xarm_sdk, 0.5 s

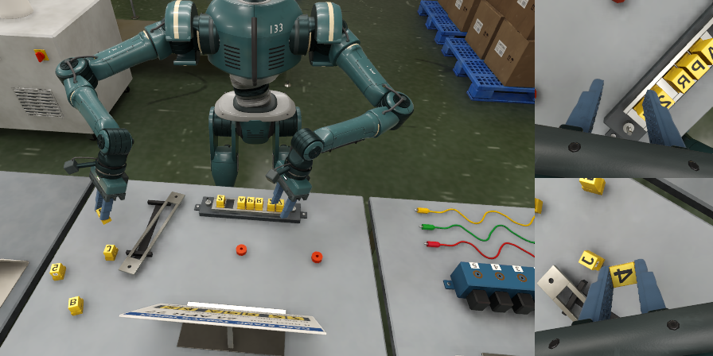R 511 -397 110, 27 -34 -90, -78 -62 0, 25. L 486 70 94, 13 -27 -95, -91 -42 0, 45. Base. Camera 1100 9 822, -71 3 -71, 2 100 2
right.set_servo_cartesian([511.5, -396.9, 109.6, -179.9, -26.0, -51.7])
right.set_gripper_position(191)
left.set_servo_cartesian([485.6, 70.1, 93.6, -179.9, -17.5, -65.3])
left.set_gripper_position(345)
base.move(0.0, 0.0, 0.0)

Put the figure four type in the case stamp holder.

right.set_servo_cartesian([494.9, -343.4, 110.0, -180.0, -25.7, -29.8])
right.set_gripper_position(7)
left.set_servo_cartesian([526.6, 107.1, 93.7, -180.0, -11.3, -44.0])
base.move(-0.2, -0.1, 0.0)
